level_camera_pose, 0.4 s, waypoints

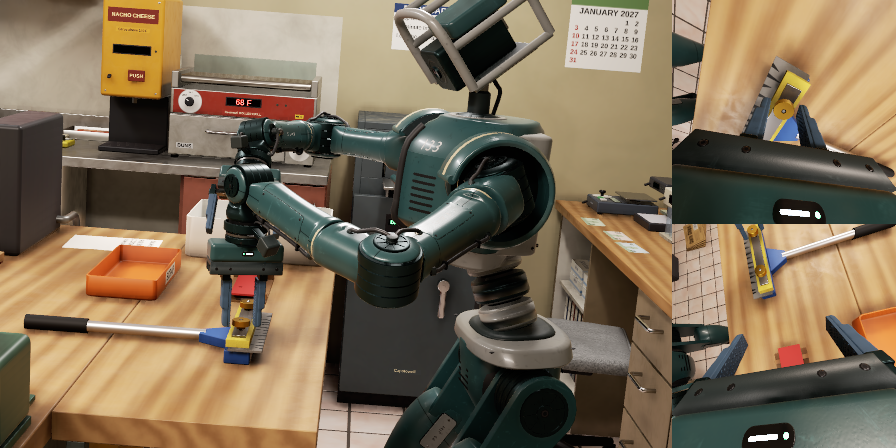R -141 377 1933, -3 75 -66, -100 0 5, 110. L -113 457 1626, 0 100 1, -97 0 -24, 37. Base. Camera 518, 1 18 98, 100 -7 0
R465594733497575434400500505110 L472614656500600501403500476037 B500500500

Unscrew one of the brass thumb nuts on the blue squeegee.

L472615656501600500400500507037
